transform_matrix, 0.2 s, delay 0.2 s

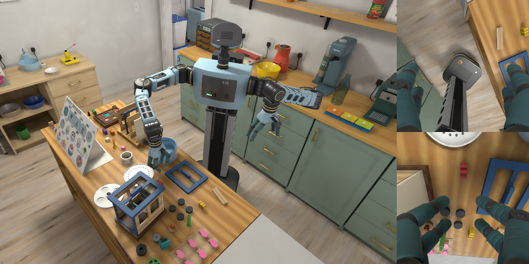R 577 -171 177, 4 12 -99, -94 34 1, 34, tips 19 -25 131, 19 25 131, -19 25 131, -19 -25 131. L 414 281 379, 0 0 -100, 57 -82 0, 112, tips 19 66 131, 19 -66 131, -19 -66 131, -19 66 131. Base. Camera 1352 223 1100, -75 -20 -63, -29 96 4
right matrix: -0.336 -0.941 0.039 0.577 -0.933 0.338 0.123 -0.171 -0.129 0.005 -0.992 0.177; gripper: 0.034; thumb: 0.019 -0.025 0.131; index: 0.019 0.025 0.131; middle: -0.019 0.025 0.131; ring: -0.019 -0.025 0.131
left matrix: 0.820 0.572 -0.001 0.414 0.572 -0.820 -0.001 0.281 -0.002 0.000 -1.000 0.379; gripper: 0.112; thumb: 0.019 0.066 0.131; index: 0.019 -0.066 0.131; middle: -0.019 -0.066 0.131; ring: -0.019 0.066 0.131
base: 0.000 0.000 0.000

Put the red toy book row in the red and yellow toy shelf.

right matrix: -0.336 -0.941 0.042 0.574 -0.933 0.338 0.125 -0.170 -0.132 0.003 -0.991 0.087
left matrix: 0.820 0.572 -0.002 0.414 0.572 -0.820 -0.001 0.282 -0.002 -0.001 -1.000 0.379
